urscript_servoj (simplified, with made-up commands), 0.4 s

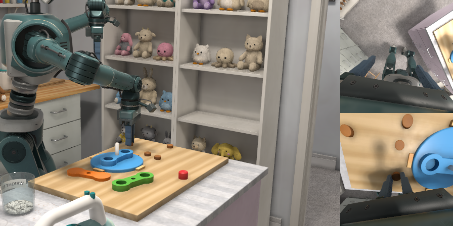R joints 80 66 -102 121 -105 74 -99, 361 -273 59, -1 -1 -100, -39 -92 1, 22. L joints 107 40 -74 134 -62 100 -82, 264 118 316, 0 0 -100, 0 -100 0, 110. Torso joints 462. Base. Camera 166 -1948 585, 19 95 -24, 98 -19 3
right: servoj([1.3891, 1.1461, -1.7858, 2.1041, -1.8334, 1.2941, -1.7346])
right: rq_move(203)
left: servoj([1.8599, 0.6907, -1.2867, 2.3343, -1.0794, 1.7392, -1.4226])
left: rq_move(0)
set_torso([0.462])
set_base([0.000, 0.000, 0.0000])

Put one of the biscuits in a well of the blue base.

right: servoj([1.4235, 1.3805, -1.7368, 2.1469, -1.7663, 1.3353, -1.7240])
right: rq_move(208)
left: servoj([1.8593, 0.6917, -1.2867, 2.3339, -1.0799, 1.7394, -1.4239])
set_base([0.000, 0.000, -0.0001])
